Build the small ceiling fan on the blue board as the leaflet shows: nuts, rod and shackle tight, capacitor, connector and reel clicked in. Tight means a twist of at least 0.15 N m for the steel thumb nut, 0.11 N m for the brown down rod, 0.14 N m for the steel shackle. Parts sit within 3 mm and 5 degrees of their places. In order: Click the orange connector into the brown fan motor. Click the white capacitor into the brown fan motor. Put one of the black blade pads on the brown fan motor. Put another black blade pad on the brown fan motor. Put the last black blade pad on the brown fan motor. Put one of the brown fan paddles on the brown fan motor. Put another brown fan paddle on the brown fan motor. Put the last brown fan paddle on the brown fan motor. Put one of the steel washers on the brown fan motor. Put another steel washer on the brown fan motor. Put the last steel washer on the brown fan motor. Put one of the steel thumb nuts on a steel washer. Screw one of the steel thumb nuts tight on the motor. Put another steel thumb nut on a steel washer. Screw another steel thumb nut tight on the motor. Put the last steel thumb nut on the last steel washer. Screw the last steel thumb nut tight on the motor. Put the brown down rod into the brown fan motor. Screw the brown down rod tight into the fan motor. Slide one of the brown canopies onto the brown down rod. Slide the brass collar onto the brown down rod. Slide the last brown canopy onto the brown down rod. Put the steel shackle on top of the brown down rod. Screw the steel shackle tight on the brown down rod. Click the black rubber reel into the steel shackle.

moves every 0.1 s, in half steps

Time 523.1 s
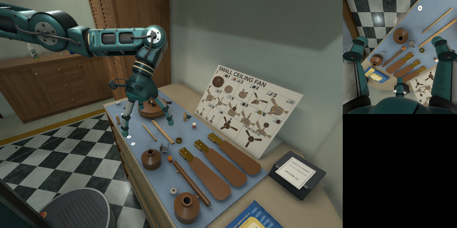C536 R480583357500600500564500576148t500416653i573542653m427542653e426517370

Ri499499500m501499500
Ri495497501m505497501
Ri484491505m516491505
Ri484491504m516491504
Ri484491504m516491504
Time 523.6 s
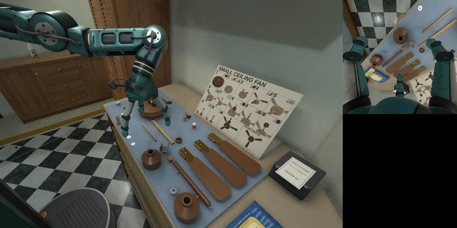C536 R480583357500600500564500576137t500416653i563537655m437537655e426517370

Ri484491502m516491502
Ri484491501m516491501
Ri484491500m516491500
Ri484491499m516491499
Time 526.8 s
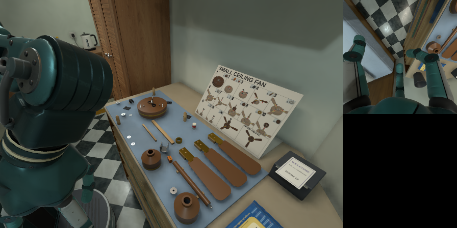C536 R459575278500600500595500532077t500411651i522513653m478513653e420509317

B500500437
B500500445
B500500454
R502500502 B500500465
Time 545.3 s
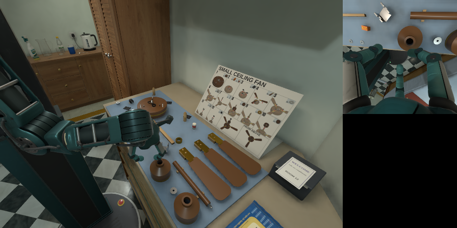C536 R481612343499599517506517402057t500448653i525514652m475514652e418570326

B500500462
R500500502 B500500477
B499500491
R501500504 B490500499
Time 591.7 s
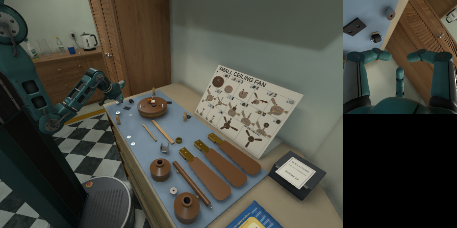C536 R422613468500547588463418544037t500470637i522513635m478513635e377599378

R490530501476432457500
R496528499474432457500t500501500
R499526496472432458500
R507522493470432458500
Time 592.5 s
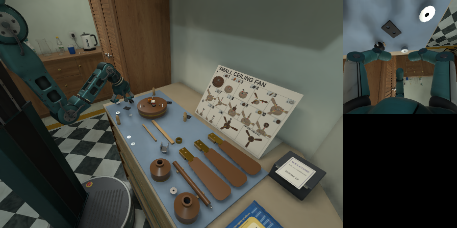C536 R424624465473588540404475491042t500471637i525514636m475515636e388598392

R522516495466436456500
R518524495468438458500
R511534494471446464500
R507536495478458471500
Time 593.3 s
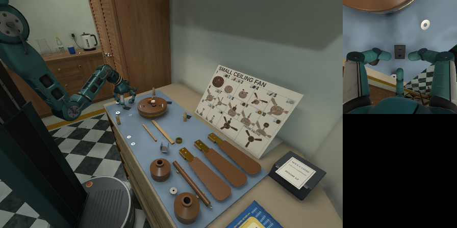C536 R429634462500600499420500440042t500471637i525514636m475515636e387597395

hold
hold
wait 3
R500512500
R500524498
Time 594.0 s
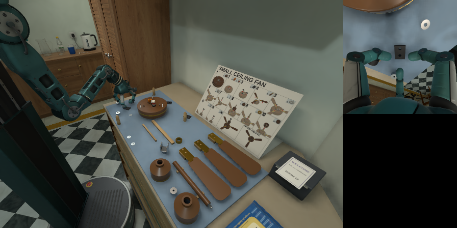C536 R429635462500600500420500441042t500471637i525514636m475515636e387597395

R500532498500502500500
R500532500
R500524502
R500514500
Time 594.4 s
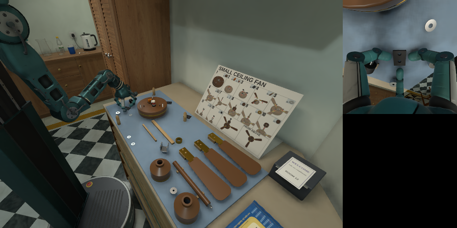C536 R429641462500600500419500441042t500471637i525514636m475515636e386598394

R500506500
hold
hold
Rt500505500i496498500m504498500
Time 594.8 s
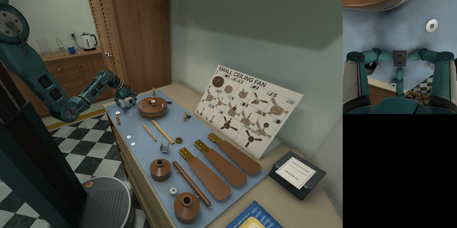C536 R429641462500600500419500441041t500471636i525514636m475515636e386598394

hold
Rt500505500
Rt500503500i496498500m504498500
Ri496498500
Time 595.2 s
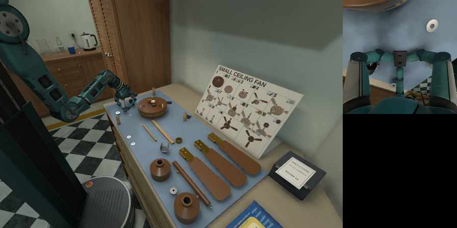C536 R429641462500600500419500441032t500476636i521512636m479512636e386598394

Rt500499500i500500501m504498500
Rt500498500m504498500
Rm501499500
Rt500502499i497498499m501499499
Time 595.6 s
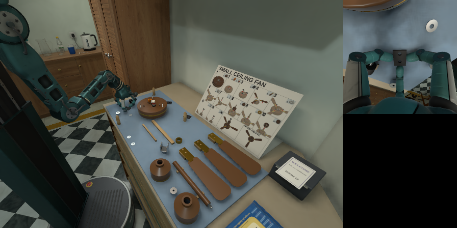C536 R429641462500600500419500441030t500475636i521512636m482510636e386598394

Rt500505498i494497497m503498497
Ri494496497m504498497
Rt500505498i493496497m504498498
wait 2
R500502500
R500500500
R500496500
R500490500
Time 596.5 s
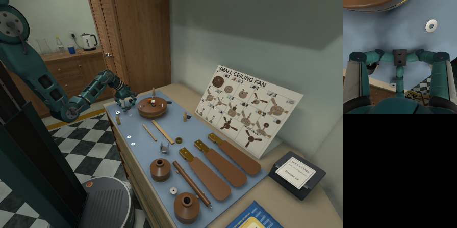C536 R429641462500600500419500441028t500476636i521512637m483510635e386598394

R500482500
R500472500
R500470500
R500474500
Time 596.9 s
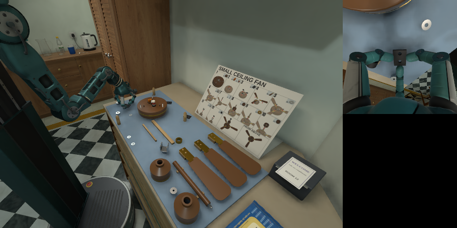C536 R429636462500600500419500441028t500476636i521512637m483510635e387597395

R500484500
hold
hold
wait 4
Ri493495495m503499499
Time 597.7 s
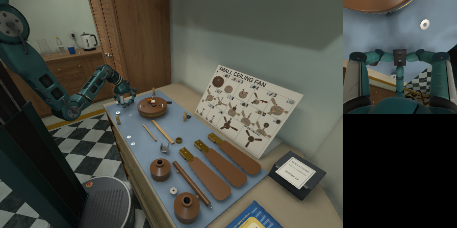C536 R429634462500600500419500441028t500476636i521512637m483510635e387597395

hold
hold
R501488496503506504500
R505478493505516509500
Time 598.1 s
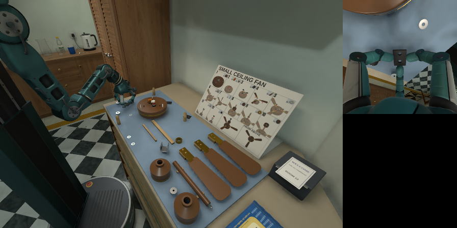C536 R429633461498600501417499444028t500476636i521512637m483510635e387597395

R507466489511530519500
R506462485516544526500
R500466486521560531500
R494478489525570535500
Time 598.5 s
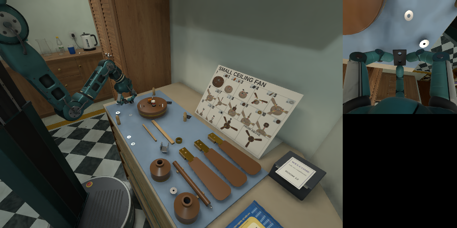C536 R429626459482597518404486476028t500476636i521512636m483510635e389597396

R491490493527574535500
R490498497525576533500
R492500501525578531500
R498500502524578529500
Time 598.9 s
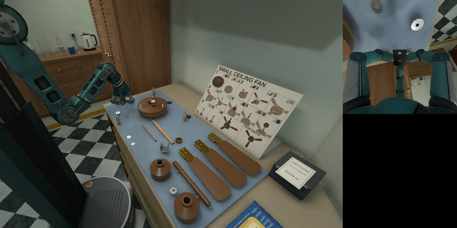C536 R427624460479585548410464526028t500476636i521512636m483510635e387598390

R502500502524576529500
R506500501524576529500
R512496498522578527500
R517494494520578527500
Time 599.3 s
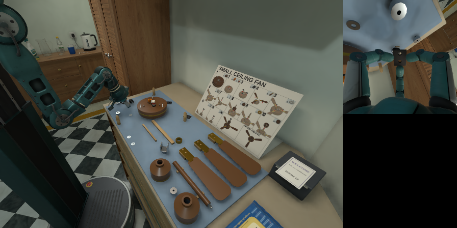C536 R429624460498572569446441560028t500476636i521512636m483510635e383599385

R518494487520578527500
R522494483518580528500
R523494479516580530500
R525492474516580528500
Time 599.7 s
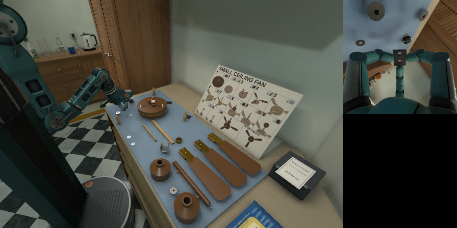C536 R435622456526565572499426567028t500476636i521512636m483510635e380599381

R524494472516578528500
R526492472518578528500
R528490472520578525500t500506497i493495495m502499500
R531488473520580525500
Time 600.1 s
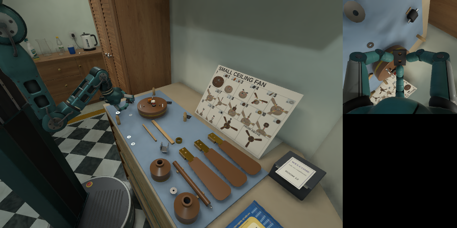C536 R441620449552563558547423543028t500476636i521512636m483510636e379599380

R529488476520578527500
R527488478522578527500
R523492479523576531500
R519496479521576533500i493495496
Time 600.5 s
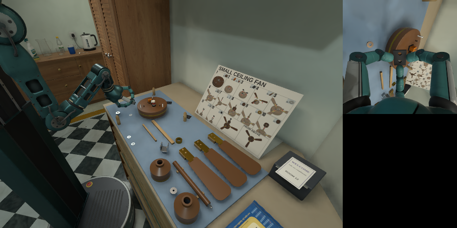C536 R447618444564569534575434495028t500476636i521512636m484510636e381599382

R518498481519574538500i493495496
R516498484520572542500i493495496
R516500488518570544500i493495496
R517500490515570546500i493495496
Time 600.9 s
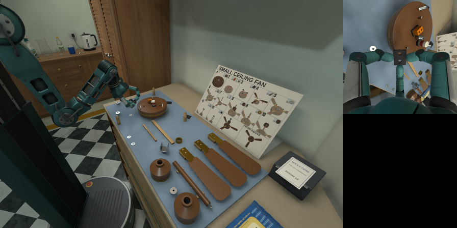C536 R450619440552584513575461446028t500476636i521512637m484510636e388598387

R517500492513572549500i493495496
R519502491511572549500i493495496
R522504497511572547500i493495496
R525504503510572545500i493495495
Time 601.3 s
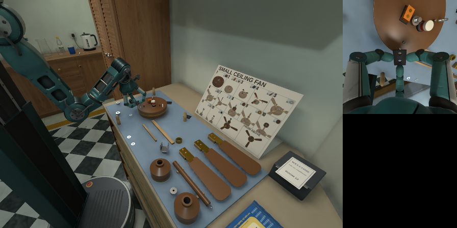C536 R453619439523597500545490411028t500476636i521512637m484509636e399596393

R523504509508568539500i493495495
R520504513506560531500i493495496
R514504512505544522500i494495496
R507504507504528512500i494495496
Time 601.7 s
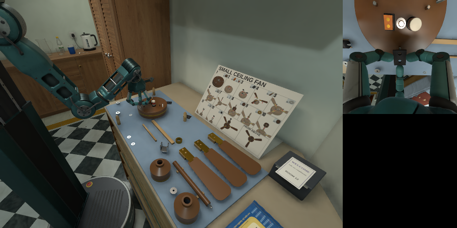C536 R456620441501600500508500400028t500476636i521512637m484509636e406593395

R500502502501514504500i494495496
R500500500i494495496
Ri494495496
Ri494494496
Ri494494496
Ri494494496
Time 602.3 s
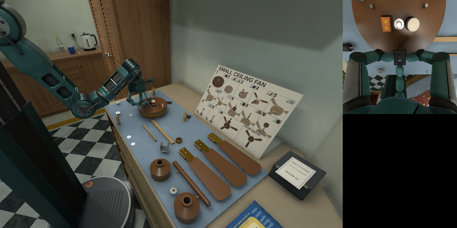C536 R457621442500600500505500400028t500476636i521512637m484509636e406593395

Ri494494496
Ri494494496
Ri494494496
R500500500500500502500i494494496
Ri494494496
R500500500i494494496
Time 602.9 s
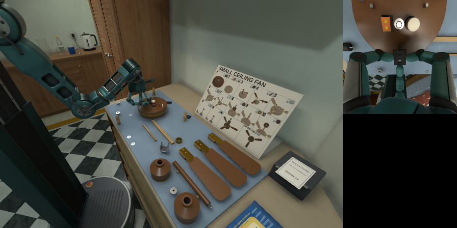C536 R457621442500600500505500400028t500476636i521512637m484509636e406593395

Ri494494496
R500504500i494494496
R498508500i494494496
R498510500i494494496
R500510500i494494496m502500499
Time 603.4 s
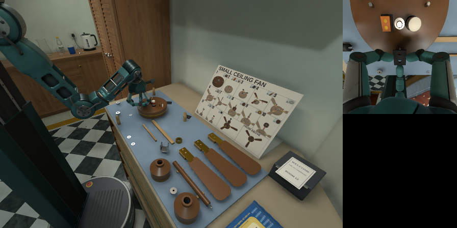C536 R456622442500600500505500400028t500476636i521512637m484509636e406594395

R500508500i494494496
R500506500i494494496
Ri494494496
Ri494494496
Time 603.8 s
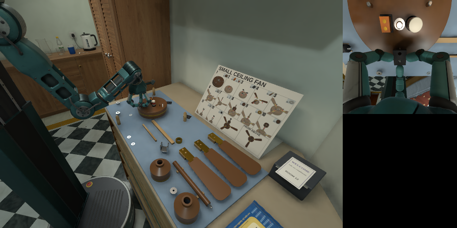C536 R456623442500600500505500400028t500476636i521512637m484509636e405594395

Ri494494496
Ri494494496
Ri494494496m502500499
Ri494494496m502500499
Ri494494496m502500499
Ri494494496m502500499
Ri494494496m502500499
R500504500i494494496m502500499
R500510500i494494496m502500499
R500516498i494494496m502500499
R500518500i494494496m502500499
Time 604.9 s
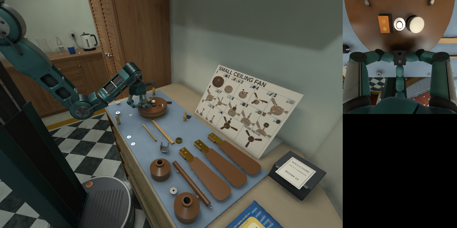C536 R456625442499600500505500400028t500476636i521512637m484509636e405594394

R500516500i494494496m502500499
R500510500i494494496m502500499
Ri494494496m502500499
Ri494494496m502500499
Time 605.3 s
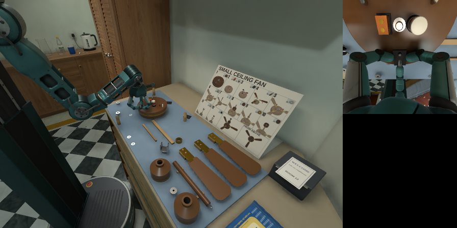C536 R456627442500600500505500400028t500476636i521512637m484510636e404594394

Ri494494496m502500499
Ri494494496m501500499
Rt500504498i495495497
Rt500501499i498498499m501500500
Rt500499500i501500500m499500500
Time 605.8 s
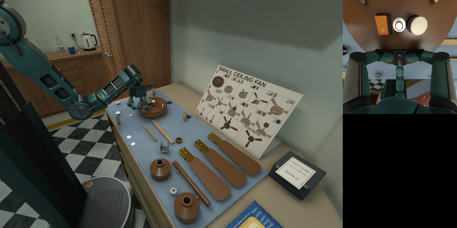C536 R456628442500600500505500400028t500475636i521512637m483510636e404594394

Rt500498500i501501500m499501500
Rt500498500i502501500m498501500
Rt500496500i504502500m493504501
Rt500497500
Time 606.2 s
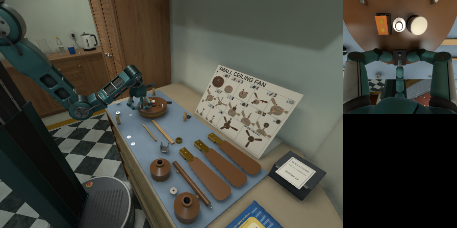C536 R456628442500600500505500400036t500472636i523513637m479512636e404594394

hold
hold
hold
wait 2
R500496500m499501500
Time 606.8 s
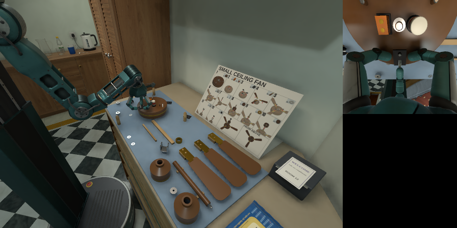C536 R456627442500600500505500400040t500471636i525514637m476514637e404594394

R500488500500498498500
R503474504499494496500
R507460507497488492500
R516450512492478483500
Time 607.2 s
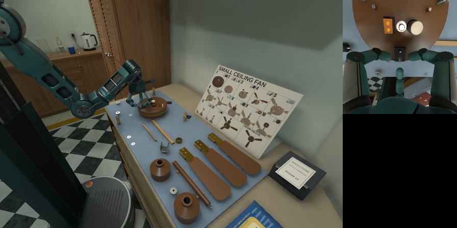C536 R457622442503600499509499400041t500471636i525514637m475514637e406593396

R522446515486464474500
R532450514483450464500
R540458509479442454500
R547468501481440450500
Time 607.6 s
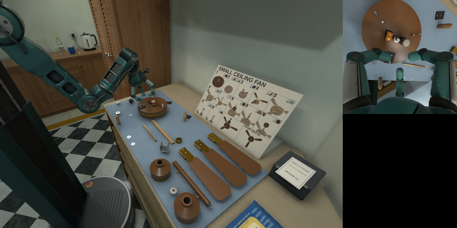C536 R465612445530595493539481410041t500471636i525514637m475514637e409591401

R550474495481440450500
R555480492479440450500
R558482494477440453500
R560482498476438457500
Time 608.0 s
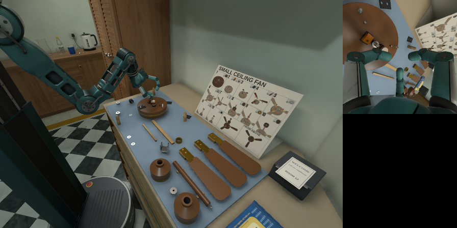C536 R477607444564577501561450438041t500471636i525514637m475514637e408592401

R561484503472438462500
R560486510469438466500
R557488514467436468500
R555492516466434473500
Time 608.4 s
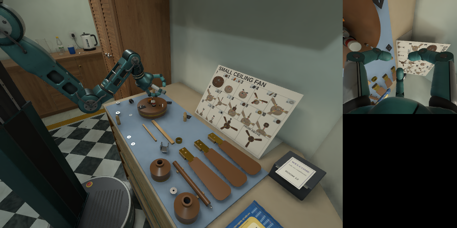C536 R490603446577561519564425483041t500471636i525514637m475514637e411590401

R553496517466432476500
R551496519465432481500
R549498517463432483500
R545502516462432485500
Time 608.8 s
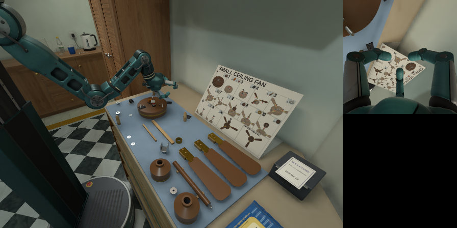C536 R502602450569558544544419538041t500471636i525514637m475514637e419586403

R542504510460432489500
R537504505461432493500
R534502497461432495500
R531500492459432498500
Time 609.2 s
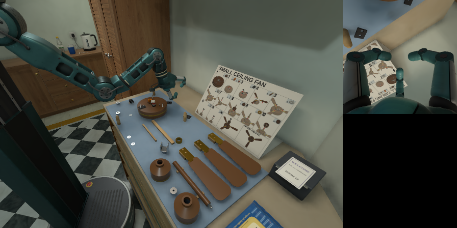C536 R510604451546570555511434574041t500471636i525514637m475514637e429578405

R528496486458432500500
R525492480458432502500
R523488475458432504500
R522484469456432504500
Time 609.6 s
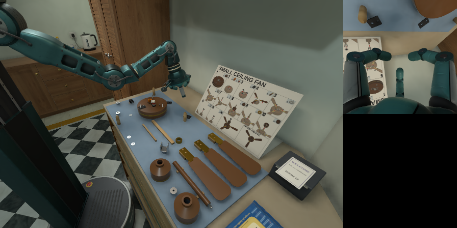C536 R515602446518587546471460587041t500471636i525514637m475514637e441567408

R524482466454432504500
R524482468454432502500
R524484472453434499500
R525490480457440496500
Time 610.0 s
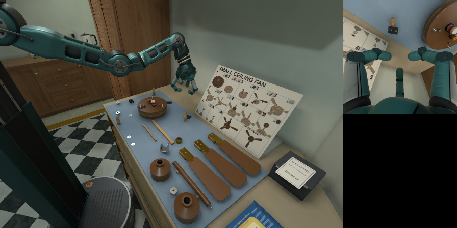C536 R519599439500598518431486571041t500471636i525514637m475514637e448554412

R524494486463448495500
R517498492473462496500
R510500497483476494500
R504502499492488497500
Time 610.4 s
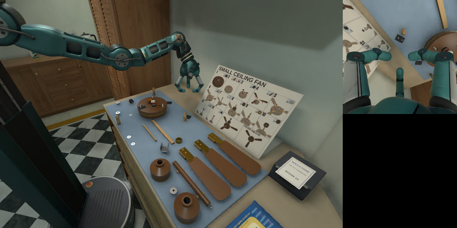C536 R523599437500600500415500552041t500471636i525514637m475514637e449549416

R502500500498496498500
hold
hold
R500502500
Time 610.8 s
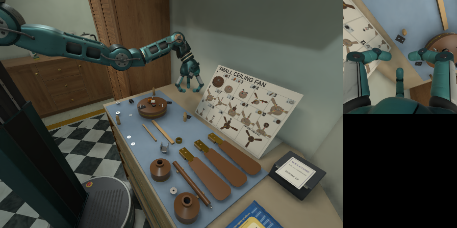C536 R523599437500600500414500552041t500471636i525514637m475514637e449549416

R500508500e500508500
R500520500e500520500
R500532500e500534500
R500544500e500542500
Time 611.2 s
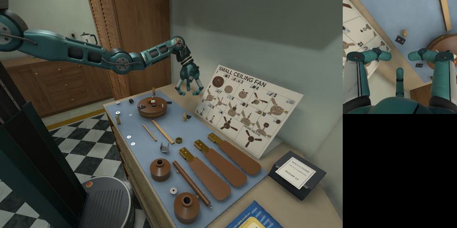C536 R523604437500600500415500552041t500471636i525514637m475514637e449553416

R500554500e498546500
R500552500e498544500
R500546500e500542500
R500540500e500542500
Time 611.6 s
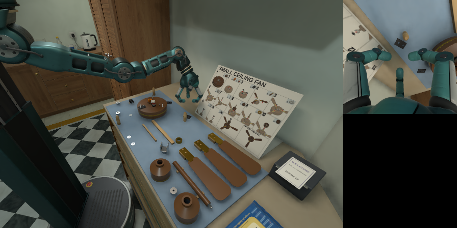C536 R523615437500600500415500552041t500471636i525514637m475514637e449562416

R500540500e500542500
R500540500e500542500
R500540500e500542500
R500540500e500542500
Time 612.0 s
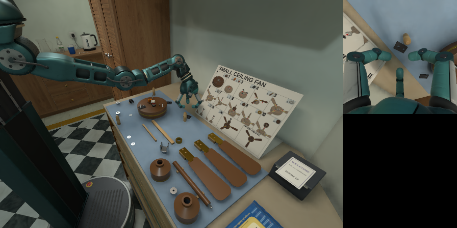C536 R523624437500600500415500552041t500471636i525514637m475514637e449571416

R500540500e500542500
R500540500e500542500
R500540500e500542500
R500534500e500540500
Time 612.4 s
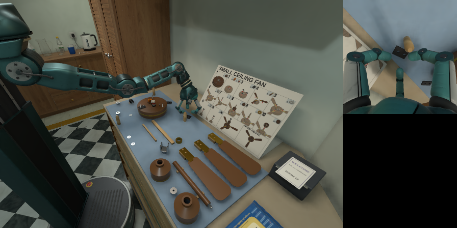C536 R523632437500600500415500552041t500471636i525514637m475514637e449580416

R500520500e500530500
hold
hold
hold
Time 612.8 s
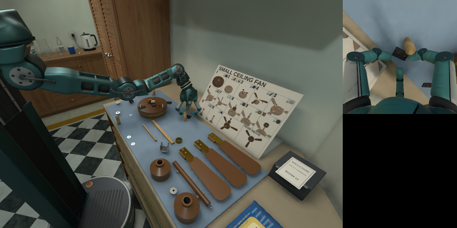C536 R523634437500600500415500552041t500471636i525514637m475514637e449584416

hold
R500502498
R500504498
hold
hold
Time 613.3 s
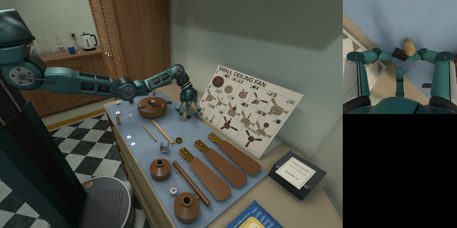C536 R523634436500600500415500552041t500471636i525514637m475514637e449584416

hold
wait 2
R502510500
R502522500
R502532500
